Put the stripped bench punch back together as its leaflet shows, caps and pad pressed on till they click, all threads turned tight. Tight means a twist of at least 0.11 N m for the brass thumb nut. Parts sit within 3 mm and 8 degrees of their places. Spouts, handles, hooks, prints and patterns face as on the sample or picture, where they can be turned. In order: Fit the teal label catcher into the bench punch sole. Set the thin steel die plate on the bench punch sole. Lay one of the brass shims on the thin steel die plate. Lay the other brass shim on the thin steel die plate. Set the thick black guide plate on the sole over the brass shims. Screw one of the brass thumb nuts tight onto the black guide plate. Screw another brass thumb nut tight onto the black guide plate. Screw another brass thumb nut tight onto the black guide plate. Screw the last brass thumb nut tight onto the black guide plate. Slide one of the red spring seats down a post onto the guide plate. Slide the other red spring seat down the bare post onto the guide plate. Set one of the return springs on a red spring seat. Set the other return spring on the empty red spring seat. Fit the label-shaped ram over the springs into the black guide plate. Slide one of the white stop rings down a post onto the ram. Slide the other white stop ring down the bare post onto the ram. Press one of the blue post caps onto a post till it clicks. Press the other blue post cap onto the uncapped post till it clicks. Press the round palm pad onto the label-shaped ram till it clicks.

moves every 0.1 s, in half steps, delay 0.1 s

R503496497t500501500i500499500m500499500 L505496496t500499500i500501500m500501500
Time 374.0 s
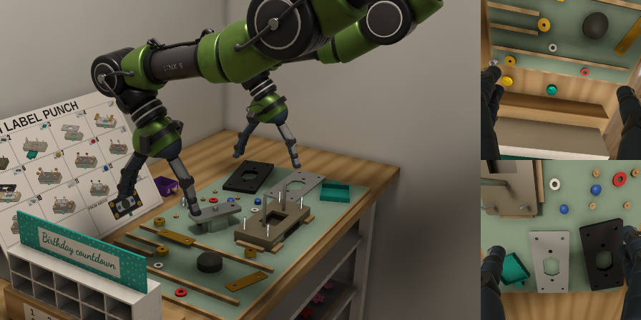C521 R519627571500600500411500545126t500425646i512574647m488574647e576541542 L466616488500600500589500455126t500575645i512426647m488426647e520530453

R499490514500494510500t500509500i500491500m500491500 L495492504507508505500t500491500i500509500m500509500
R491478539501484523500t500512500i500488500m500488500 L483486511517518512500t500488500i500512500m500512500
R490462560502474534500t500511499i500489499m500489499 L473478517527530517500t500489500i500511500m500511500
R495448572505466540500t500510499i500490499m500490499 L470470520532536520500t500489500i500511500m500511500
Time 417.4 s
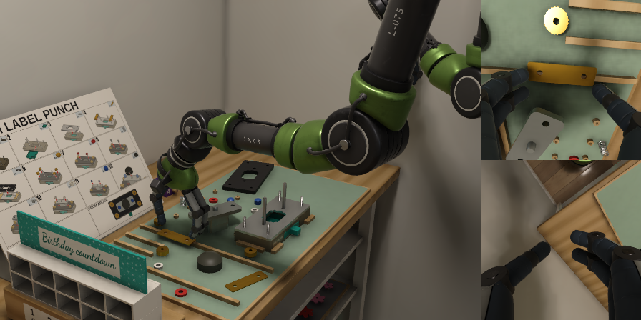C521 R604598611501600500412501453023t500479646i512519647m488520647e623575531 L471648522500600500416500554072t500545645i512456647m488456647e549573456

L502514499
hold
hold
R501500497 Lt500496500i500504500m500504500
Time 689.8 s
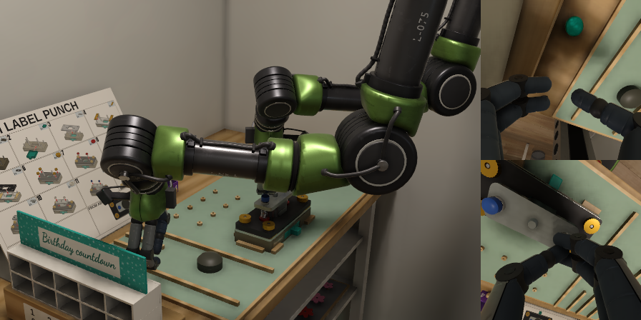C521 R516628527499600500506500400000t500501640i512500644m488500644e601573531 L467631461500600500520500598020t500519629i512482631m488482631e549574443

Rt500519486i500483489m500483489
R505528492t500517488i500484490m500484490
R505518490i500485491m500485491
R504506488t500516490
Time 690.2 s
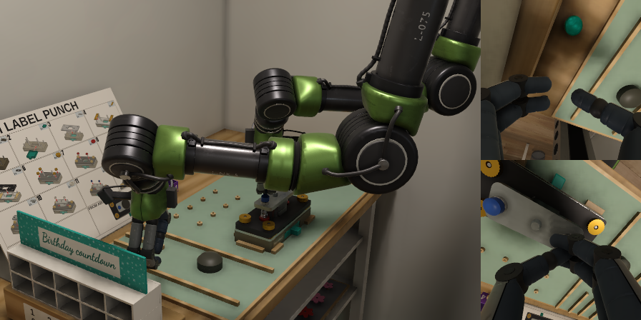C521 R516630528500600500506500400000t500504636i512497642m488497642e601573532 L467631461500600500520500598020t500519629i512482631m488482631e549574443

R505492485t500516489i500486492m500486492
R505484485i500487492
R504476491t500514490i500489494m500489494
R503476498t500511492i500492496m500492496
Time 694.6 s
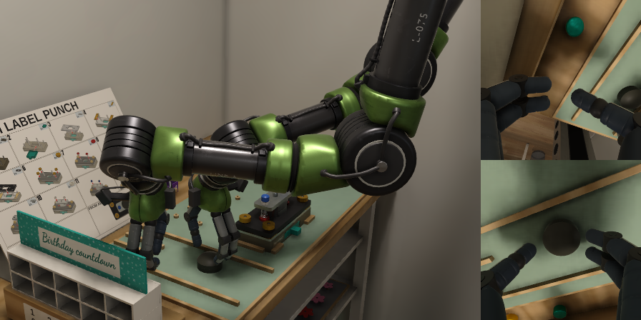C521 R489646496500600500569500427056t500463645i512536647m488536647e576561516 L466631460500600500520500598020t500519629i512482631m488482631e549574442

R502522499
R503514501
hold
hold
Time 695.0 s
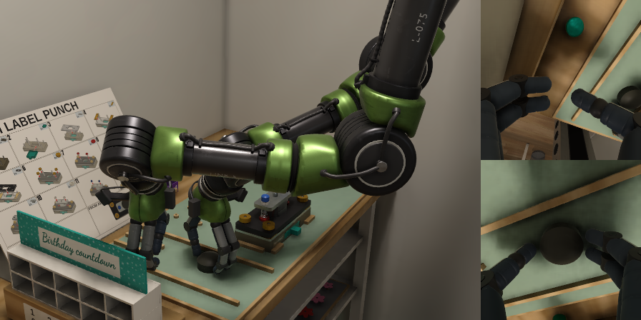C521 R489651496500600500569500427056t500463645i512536647m488536647e573560515 L466631460500600500520500598020t500519629i512482631m488482631e549574442

Rt500504500i500496500m500496500
Rt500505500i500495500m500495500
Rt500505500i500495500m500495500
Rt500505500i500495500m500495500
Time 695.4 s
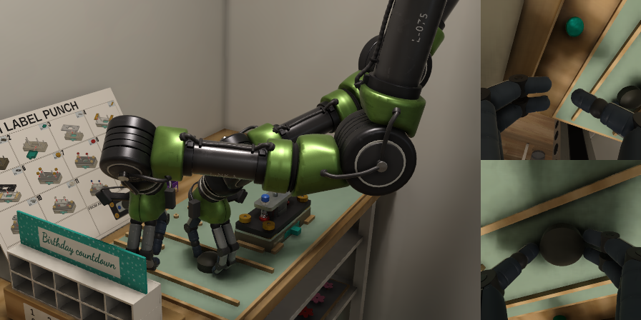C521 R489651496499600500569500427049t500466645i512533647m488533647e573560515 L466631460500600500520500598020t500519629i512482631m488482631e549574442

Rt500505500i500494500m500494500
Rt500499500i500499500m500494500
Rt500513497i500490498m500491498
Rt500526491i500481494m500482494
Rt500536484i500473490m500474490
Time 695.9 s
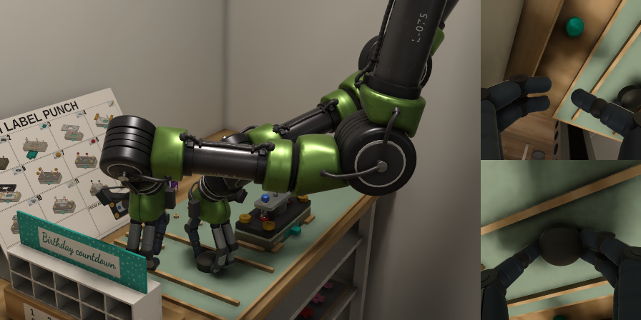C521 R489651496499600500569500427042t500469645i512529647m488529647e573560515 L466631460500600500520500598020t500519629i512482631m488482631e549574442

Rt500534485
Ri500471490m500472490
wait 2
R503482501
R503466501
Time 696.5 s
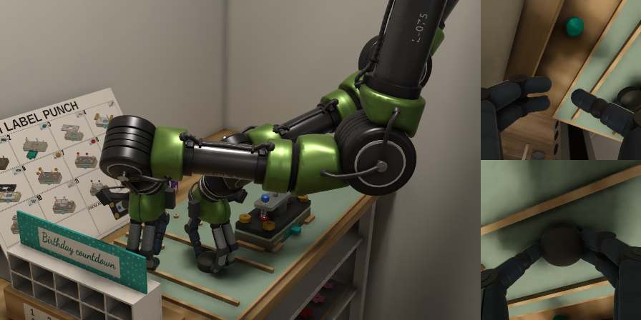C521 R489651496499600500569500427040t500472644i512529647m488529647e573560515 L466631460500600500520500598020t500519629i512482631m488482631e549574442

R503442501
R505422501
R508406505
R514402512
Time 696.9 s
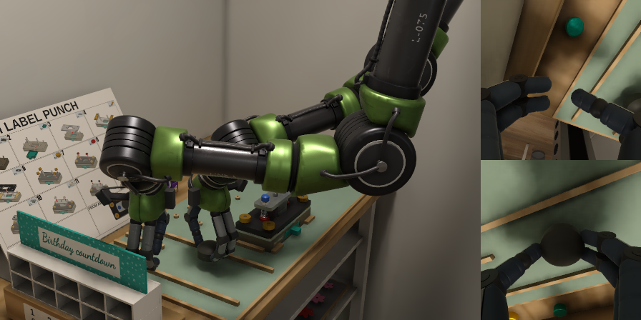C521 R489643496499600500569501427040t500472644i512529647m488529647e577562517 L466631460500600500520500598020t500519629i512482631m488482631e549574442

R532414537
R555432563
R577452589
R590464602
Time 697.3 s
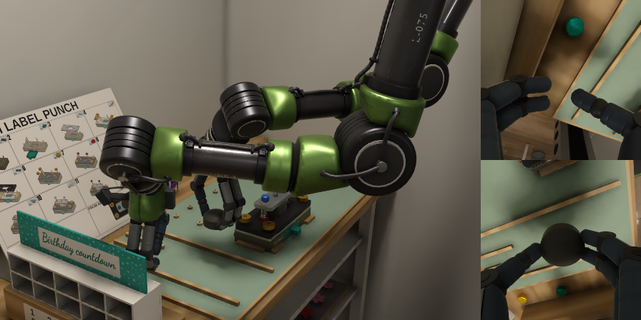C521 R493629501499600500569501427040t500472644i512529647m488529647e585567522 L466631460500600500520500598020t500519629i512482631m488482631e549574442

R596472608
R595474611
R592476608
R587478601
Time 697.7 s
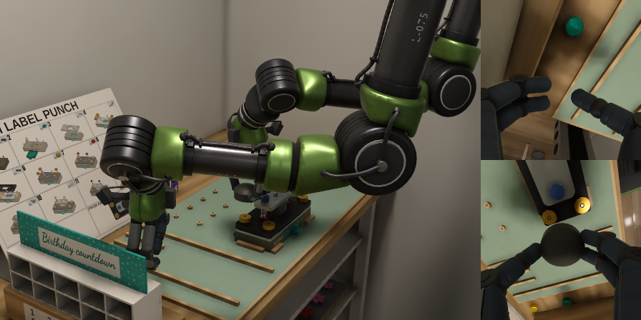C521 R508623518499600500569500427040t500472644i512529647m488529647e603574531 L466631461500600500520500598020t500519629i512482631m488482631e549574442

R573492582
R555508560
R533522536
R516528518
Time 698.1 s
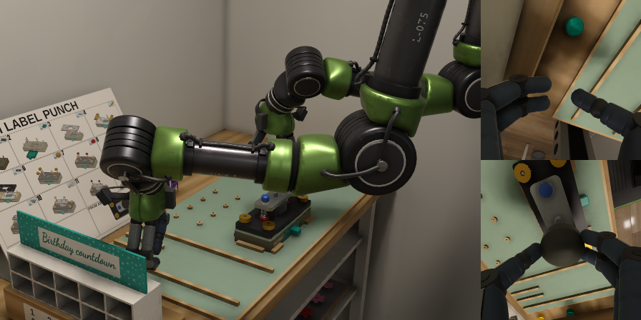C521 R521621533499600500569500427040t500472644i512529647m488529647e618575536 L466631461500600500520500598020t500519629i512482631m488482631e549574442

R506522506
hold
hold
hold
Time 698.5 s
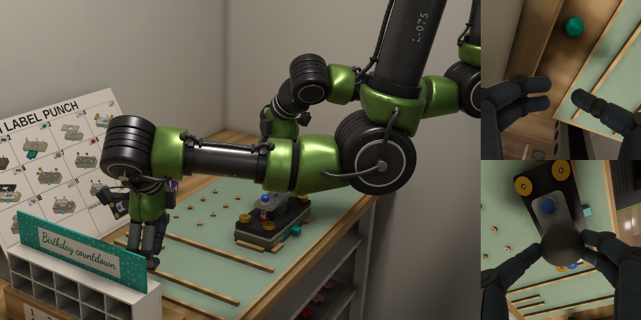C521 R522625536499600500569500427040t500472644i512529647m488529647e620575536 L466631461500600500520500598020t500519629i512482631m488482631e549574442

hold
R500504500499502498500
R500510500497502495500
R497516499
R497518499498500497500
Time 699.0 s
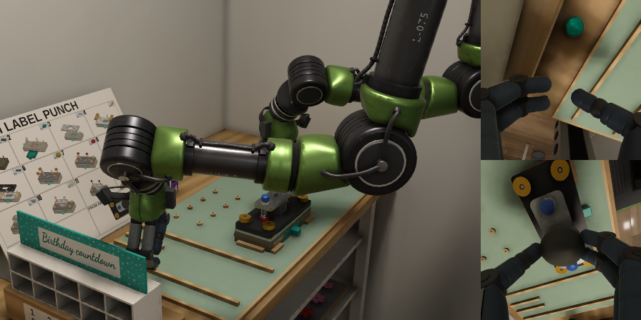C521 R522626535501600499568499427040t500472644i512529647m488529647e619575536 L466631461500600500520500598020t500519629i512482631m488482631e549574442

R500518500t500532487i500470489m500471489
R503518501
R503516501
R503516501
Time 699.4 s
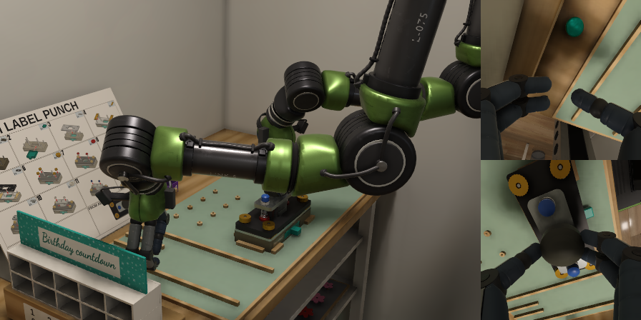C521 R522630535502600499568497427040t500472644i512529647m488529647e618575536 L466631461500600500520500598020t500519629i512482631m488482631e549574442

hold
R503506501
hold
hold
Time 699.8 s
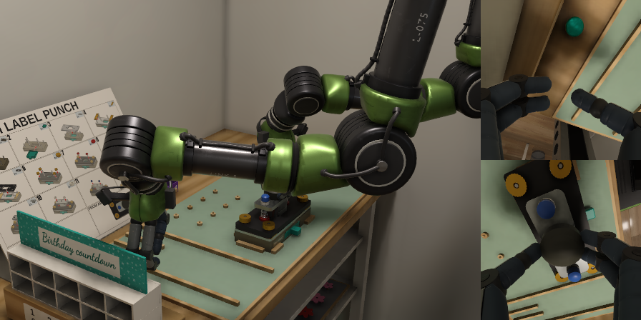C521 R522631535502600499568498427040t500472644i512529647m488529646e618575536 L466631460500600500520500598020t500519629i512482631m488482631e549574442

hold
R503506501
R503514501
R503520501
R503526501
R503532501499500498500t500533486i500472491m500472491
R504534500
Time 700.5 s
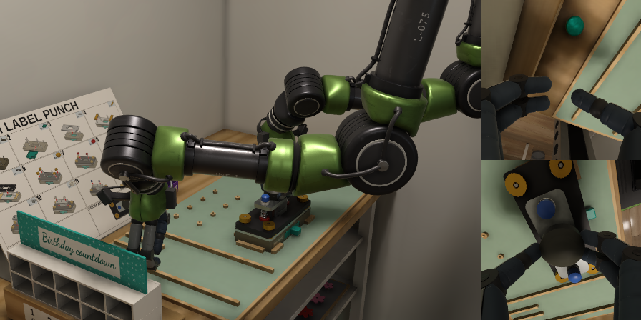C521 R522632535502600499568498427040t500472644i512529646m488529646e618575536 L467631460500600500520500598020t500519629i512482631m488482631e549574442

R504534500
hold
R504524500
R506516499
R506508499
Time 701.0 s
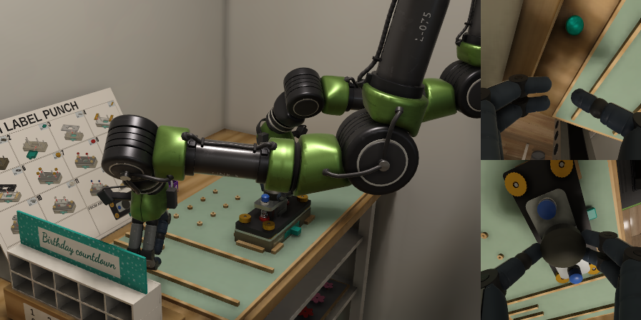C521 R521632536502600498568497427040t500473643i512530646m488529646e617575536 L467631460500600500520500598020t500519629i512482631m488482631e549574443

R506502499
R504500500
R504498500
R503500498
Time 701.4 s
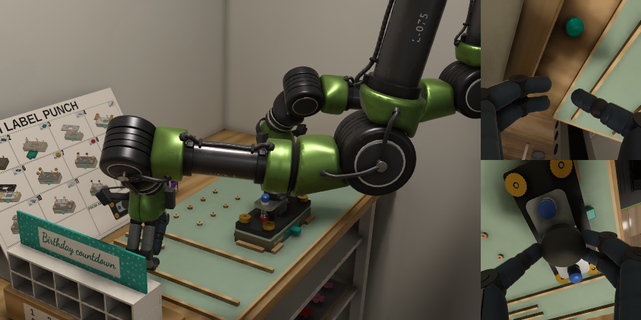C521 R522632536503600498568497427040t500472643i512530646m488530646e618576536 L466631461500600500520500598020t500519629i512482631m488482631e549575442

R503502498
hold
hold
Rt500517495i500485496m500485496
